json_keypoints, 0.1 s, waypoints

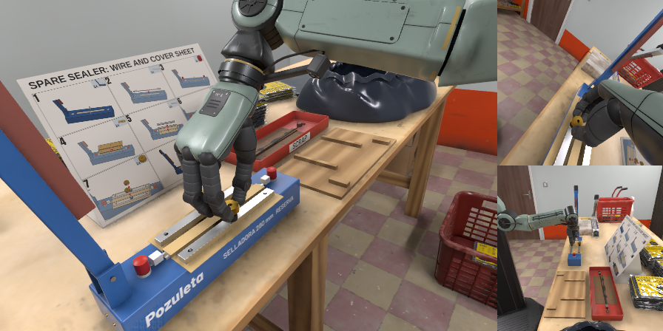R 93 552 100, 0 -1 -100, -90 44 0, 16, tips 18 38 148, 31 73 150, 8 73 149, -13 49 72. Base. Camera -239 406 352, 83 28 -48, 27 -96 -9
{"arm": {"points": [92.9, 552.6, 219.5, 109.0, 543.8, 99.5, 76.4, 559.7, 99.5], "thumb": [18.0, 37.7, 148.1], "index": [31.5, 73.3, 149.9], "middle": [8.2, 72.8, 149.4], "ring": [-13.4, 49.2, 71.7]}, "base": [0.0, 0.0, 0.000]}

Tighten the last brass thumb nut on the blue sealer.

{"arm": {"points": [91.5, 551.0, 219.3, 96.7, 541.1, 99.3, 85.7, 561.0, 99.3], "thumb": [20.9, 51.2, 144.5], "index": [29.8, 66.0, 147.4], "middle": [7.7, 67.2, 147.0], "ring": [-13.4, 50.3, 68.5]}, "base": [0.1, -0.1, 0.000]}
